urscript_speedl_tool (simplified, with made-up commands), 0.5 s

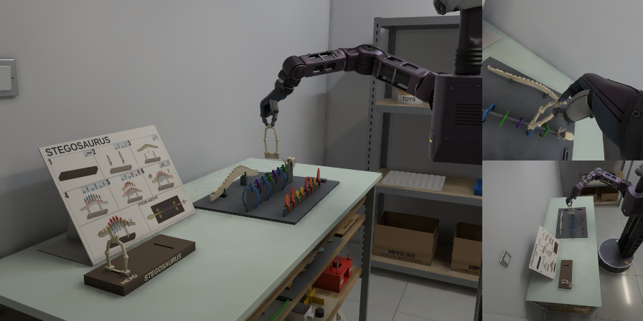R 98 220 1550, 5 100 -6, -77 8 64, 4, tips 14 29 104, 14 53 105, 6 37 52, -8 36 47, -18 35 43. Base. Camera 474, 0 22 98, 100 0 0

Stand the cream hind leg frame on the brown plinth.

speedl(in_tool([0.001, 0.001, 0.001, 0.00, 0.00, 0.00]), a=5)
rq_move(255)
set_thumb([0.000, 0.000, 0.000])
set_index([0.000, 0.000, 0.000])
set_middle([0.000, 0.000, 0.000])
set_ring([0.000, 0.000, 0.000])
set_little([0.000, 0.000, 0.000])
set_base([0.108, 0.219, 0.188])
